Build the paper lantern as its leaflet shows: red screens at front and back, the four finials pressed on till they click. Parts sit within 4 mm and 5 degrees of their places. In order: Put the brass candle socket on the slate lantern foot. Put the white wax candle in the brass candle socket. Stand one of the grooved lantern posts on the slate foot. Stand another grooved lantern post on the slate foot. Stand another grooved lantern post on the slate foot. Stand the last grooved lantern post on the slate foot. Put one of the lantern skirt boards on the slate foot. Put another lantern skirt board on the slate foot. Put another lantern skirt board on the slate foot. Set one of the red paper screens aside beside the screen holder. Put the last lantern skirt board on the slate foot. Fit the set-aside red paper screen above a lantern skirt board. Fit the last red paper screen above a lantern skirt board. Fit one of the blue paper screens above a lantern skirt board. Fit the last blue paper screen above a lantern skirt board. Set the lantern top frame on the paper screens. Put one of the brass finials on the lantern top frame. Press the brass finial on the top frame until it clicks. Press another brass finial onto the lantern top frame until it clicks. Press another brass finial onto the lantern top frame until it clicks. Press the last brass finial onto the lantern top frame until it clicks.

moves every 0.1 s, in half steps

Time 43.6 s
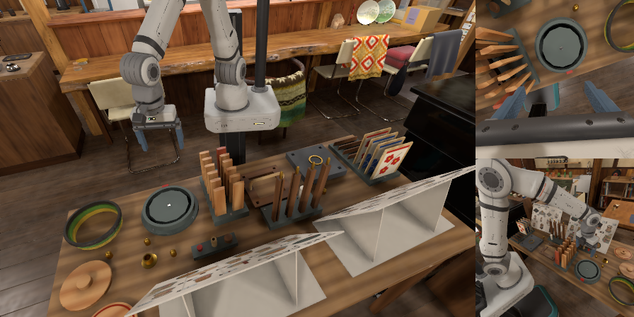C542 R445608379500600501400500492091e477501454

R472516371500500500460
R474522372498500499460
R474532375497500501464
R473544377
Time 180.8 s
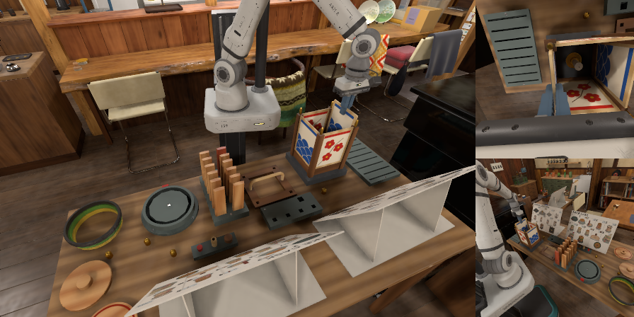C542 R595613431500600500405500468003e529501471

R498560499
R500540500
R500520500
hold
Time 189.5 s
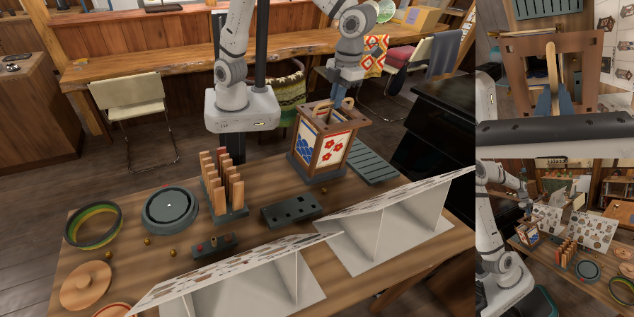C542 R577593414500600500532500405011e515497472

R515514569
R512520561
R508528537
R503530514
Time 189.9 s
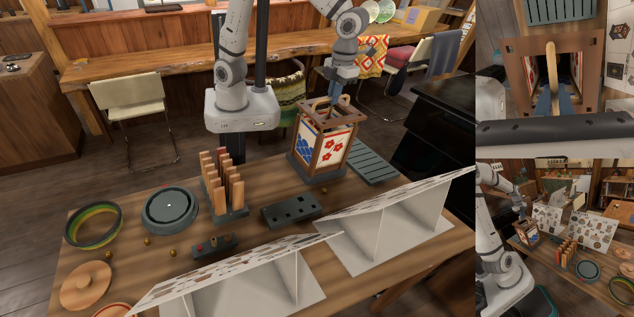C542 R580597426500600500532500405011e515496476

R501520503
hold
hold
hold
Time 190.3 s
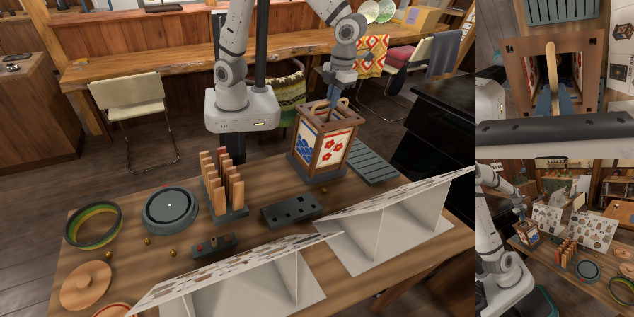C542 R580600426500600500532500405011e516496475

R501510498
R501520498
R500522500
R500516500
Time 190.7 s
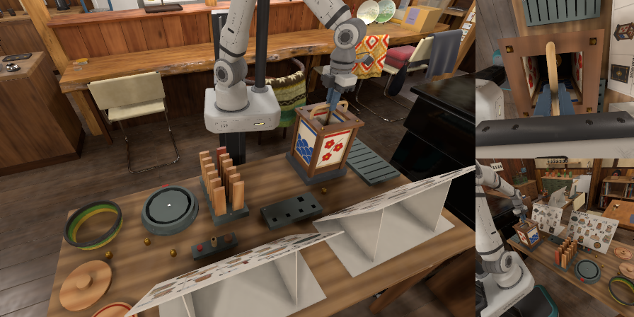C542 R580603426500600500532500405011e517497474

R500510500
hold
hold
R497498501
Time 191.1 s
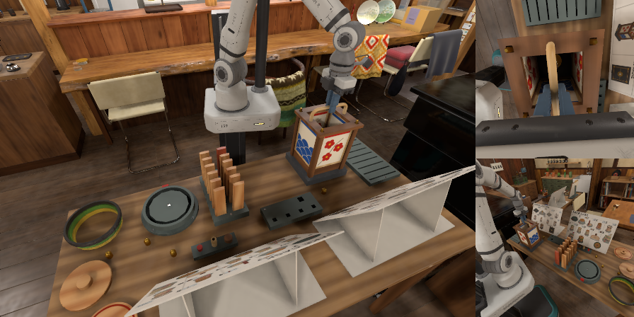C542 R580605426500600500532500405011e518497474

hold
hold
hold
R502500501500500500525
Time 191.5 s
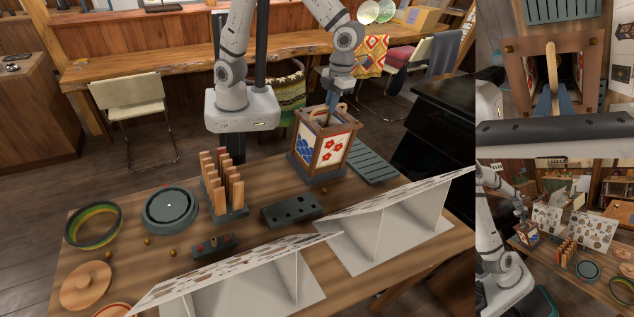C542 R580604426500600500532500405011e517497474

R500498500
R500498500
hold
hold
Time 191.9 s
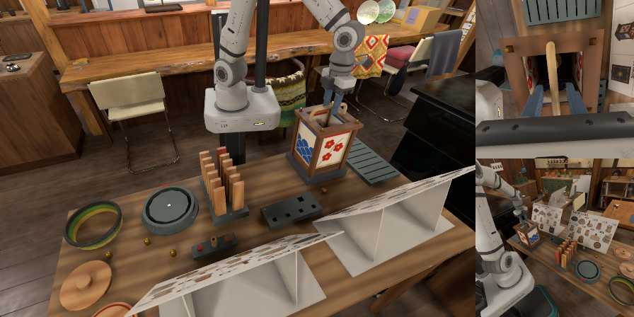C542 R580604426500600500532500405036e517497474

hold
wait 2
R500474500500500500496
R500450500500498500500
R499440490501488498500
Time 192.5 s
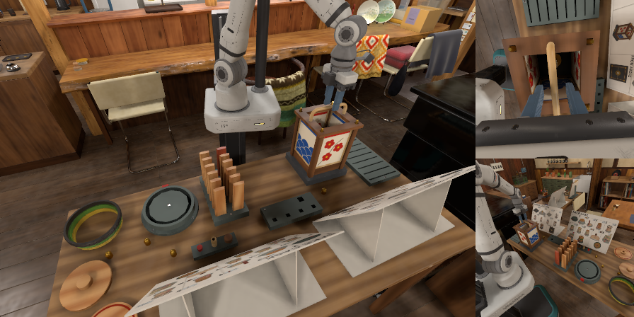C542 R580599426500600500533500406033e515496475

R500446472501476498500
R502458438502464497500
R501470409502456497500
R499488397502452497500
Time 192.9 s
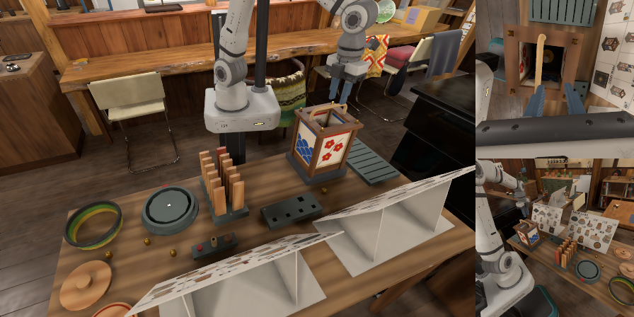C542 R580590414502600502555500416032e516497471

R501508398503452495500
R500534411503454495500
R499558427502454497500
R500588446502450497500
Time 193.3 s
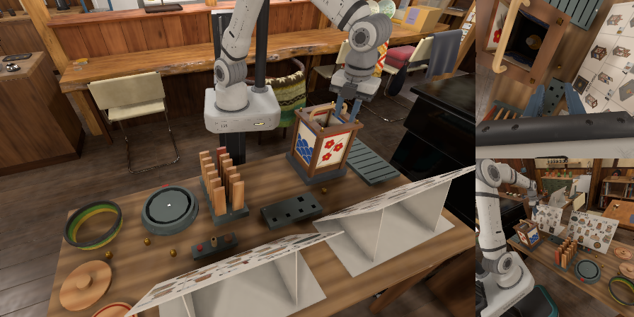C542 R580594397504600506577501436032e523503457

R500612461502446497500
R498626476504444498500
R498630487504448498500
R499632497504466498500
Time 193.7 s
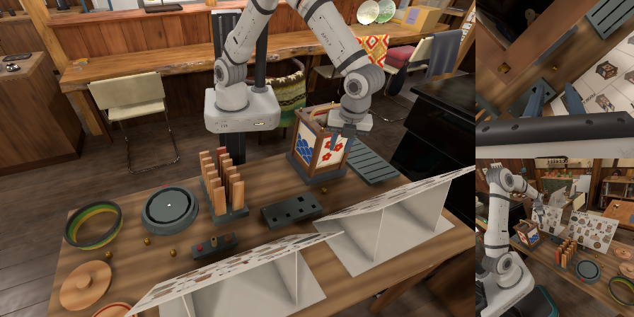C542 R580621389503599511597500475032e531513444

R500632500
R499630502
R499620502
R500594500
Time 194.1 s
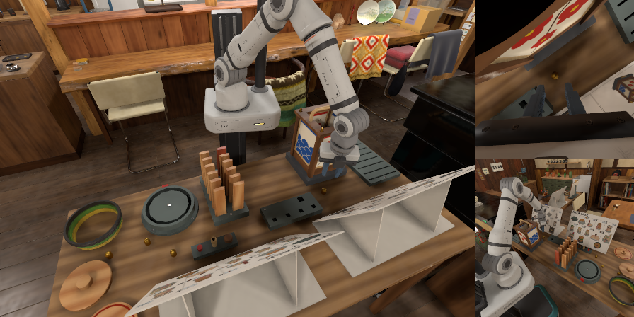C542 R580649389502599513598500481032e539525433

R500566500
R500532500
R499510502
hold
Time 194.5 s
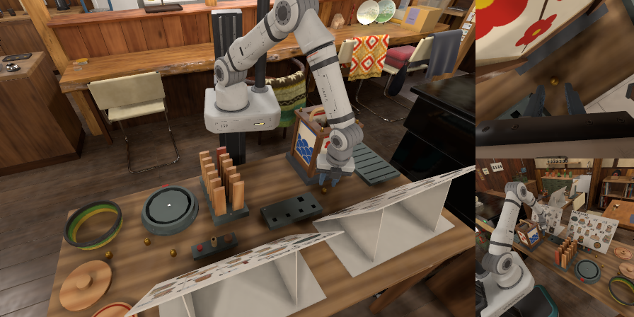C542 R580658389503599512598500481032e542530430

hold
R499522502
R500546504
R500556504
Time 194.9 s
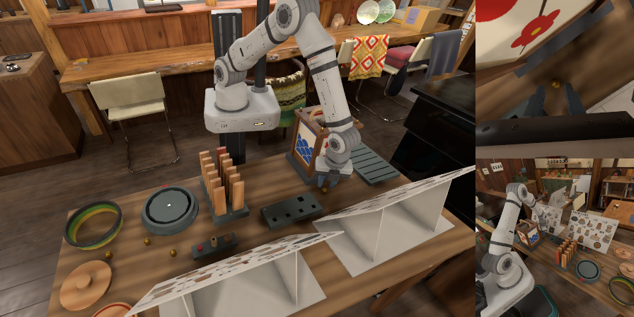C542 R580663390503599512598500481032e543532429

R500548500
R500528500
hold
R500498500
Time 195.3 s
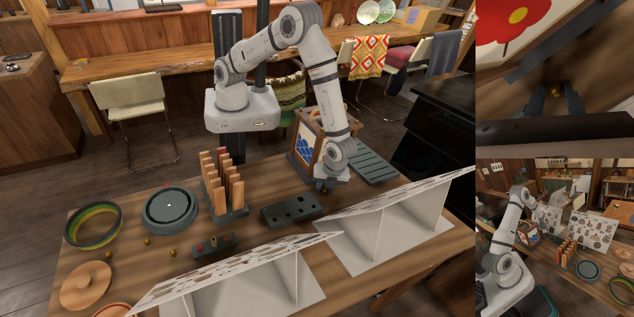C542 R580669390503599512598500481032e545537426

hold
hold
hold
R500500500499500502468
hold
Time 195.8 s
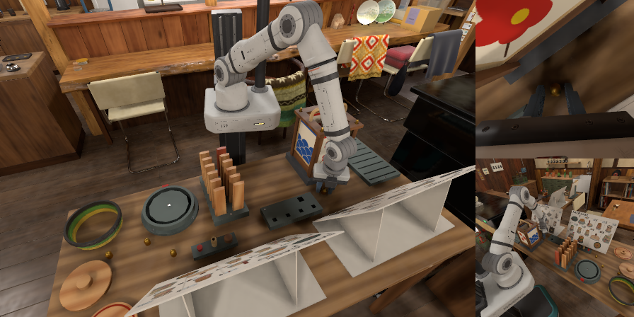C542 R580669390502599512598500481030e545536426

R500500500500500500500
hold
hold
hold
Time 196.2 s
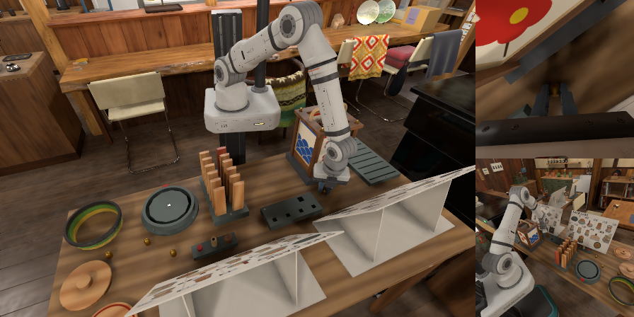C542 R580669390502599512598500481017e545537426

R502484501
R502460501
R500426500
R499396502
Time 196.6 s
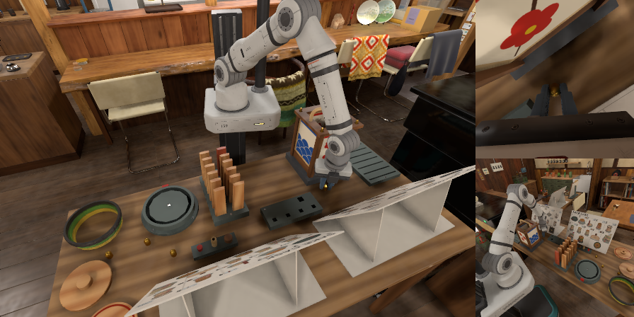C542 R580661390502599512598500481017e543531429

R499378502
R500370500
R502370501
R502370504
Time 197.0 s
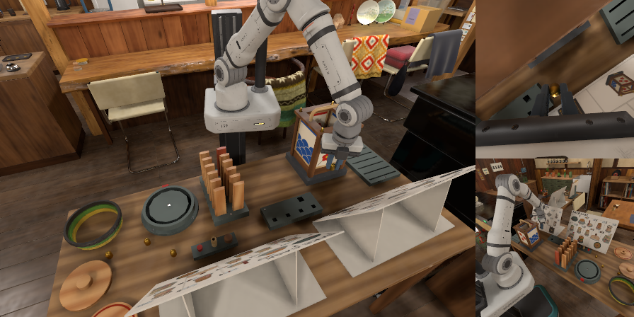C542 R580638390502599511598500481017e535517440

R506370510
R513370517
R522384529
R530406539
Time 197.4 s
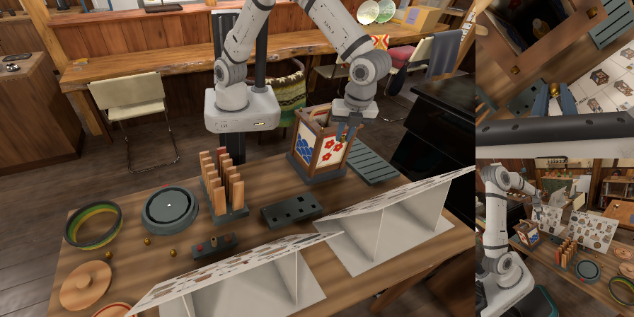C542 R582608394502599511598500481017e528508450

R539434551
R546462563
R554482574
R560496583
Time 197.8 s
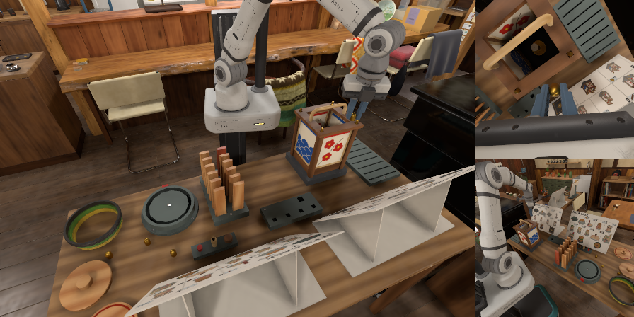C542 R592598406502599511598500481017e529505459

R556508573
R541518552501500498500
R522522529
R507516511
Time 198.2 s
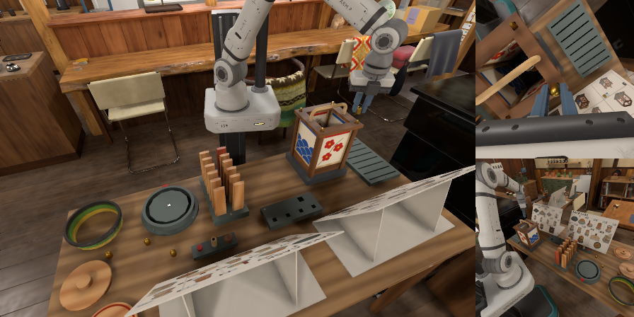C542 R601601418502599512598500481017e532505462

R501510503
hold
hold
hold
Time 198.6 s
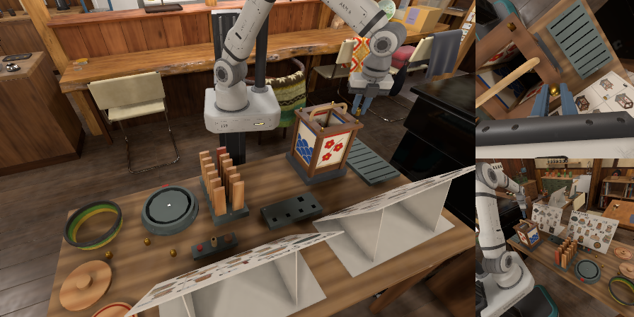C542 R601602418502599512598500481017e533505462

R502504492
R502510485
R502514485
R502512489
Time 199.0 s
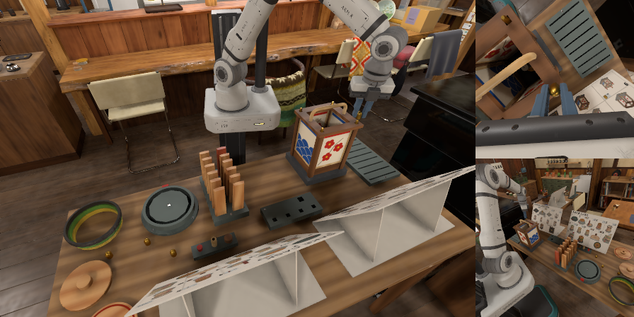C542 R601605416502599512598500481017e534506461

R500510496
R499512497
R498512499
R499510502
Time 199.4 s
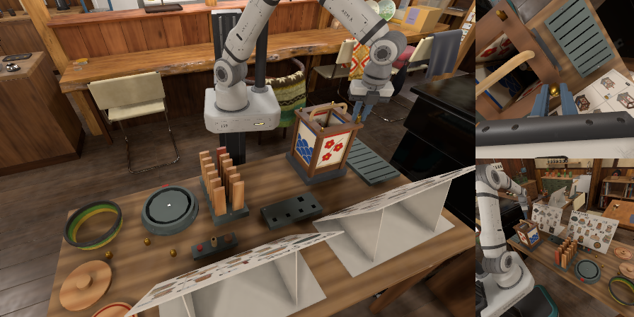C542 R601607415502599512598500481017e535507460

R499508502
R500506500
hold
hold
hold
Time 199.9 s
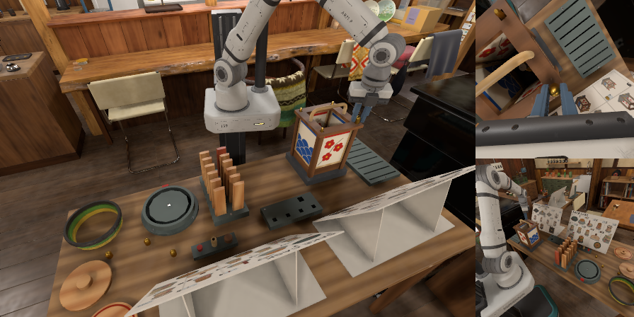C542 R601608416502599512598500481017e535507459

R500500500500500500510
R500500500500500500509
hold
hold
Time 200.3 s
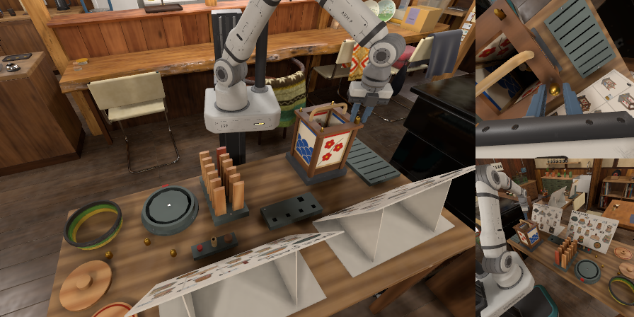C542 R601608415502599512598500481026e535507459

R500500500492500502500
R500502500481500505500
R499502502479500504500
R499500502487500502500
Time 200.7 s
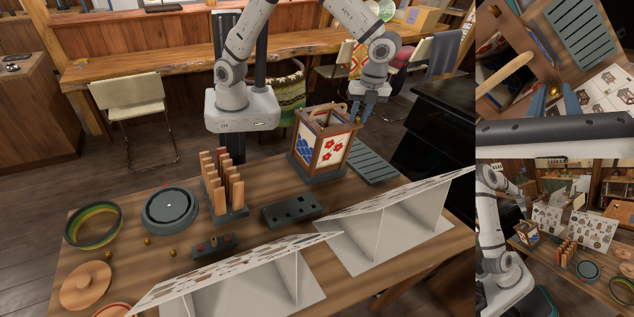C542 R601609416500600501598500481026e535506462

hold
R500500500
hold
hold
R500500500500500500474
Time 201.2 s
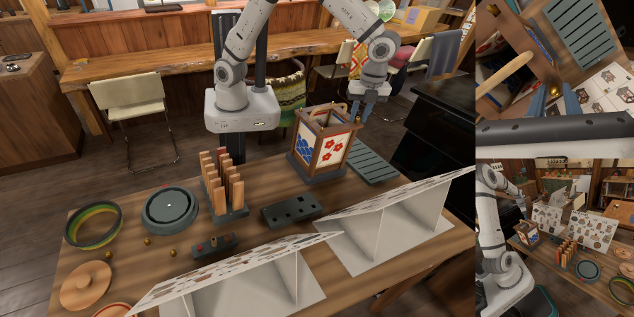C542 R601608415500600500598500481026e535506463

hold
hold
hold
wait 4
R500508500
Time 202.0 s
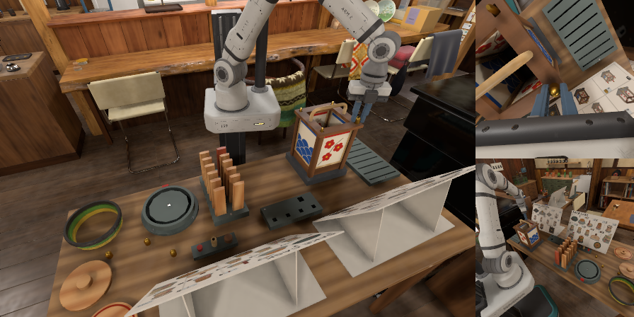C542 R601609415500600500598500481017e535506463

R500514500
R500518500
R500522500
hold
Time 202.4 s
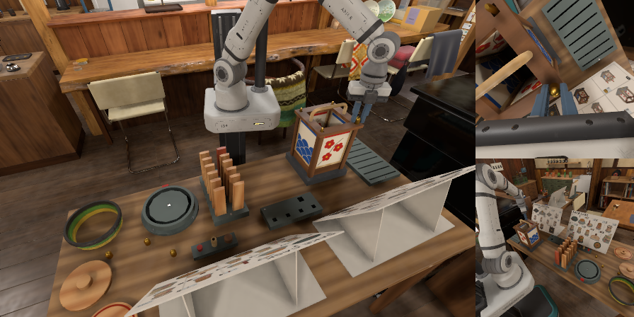C542 R601609415501600500598499481017e535506462

hold
hold
R500510500
R500502500
R500496500
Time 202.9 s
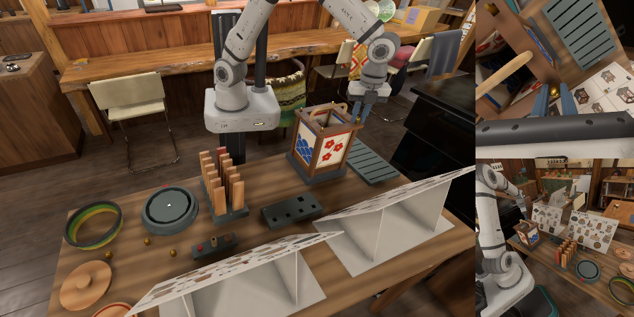C542 R601609415500600500598500481017e535506462

R499492502
hold
hold
R500498500
hold
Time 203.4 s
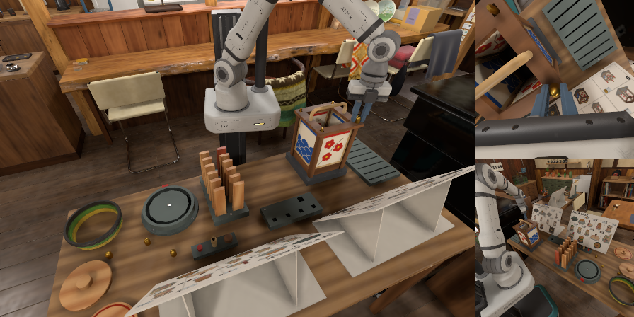C542 R601608415500600500598500481017e535506463

hold
R500502500
R500506500
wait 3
R500500500500500500513
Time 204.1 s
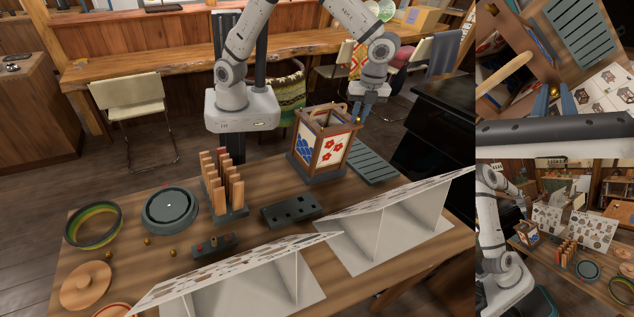C542 R601609415500600500598500481017e535506462

R500498500
hold
hold
hold
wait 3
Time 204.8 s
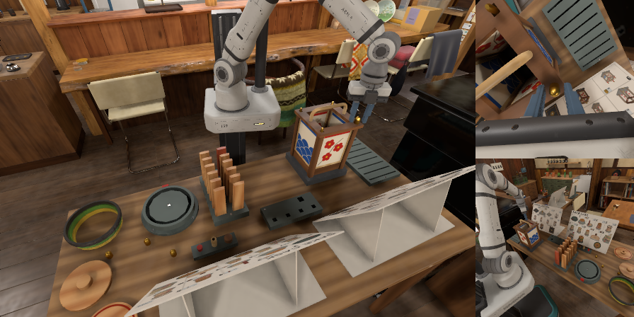C542 R601609415500600500598500481030e535506462

R500476500500500500503
R497452498
R480448490500502500500
R459462478500504500500
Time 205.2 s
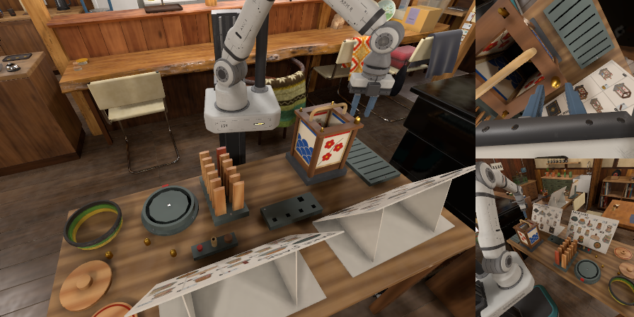C542 R600601415500600500598500480033e532504464

R431480459500508500500
R405492445500510500500
R388496438500512500500
R384498433500512500500
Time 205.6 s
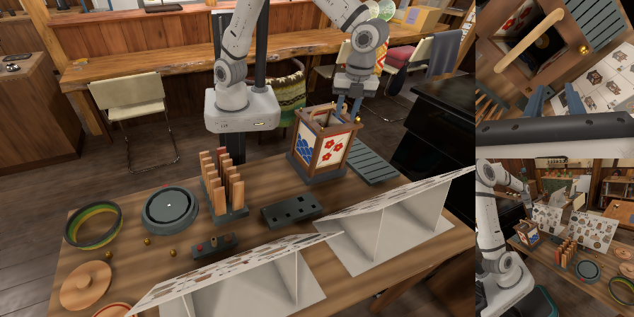C542 R581599404501600500596499473033e522501463

R382500432499512502500
R382500432499512502500
R381500434499512502500
R382500432499510502500
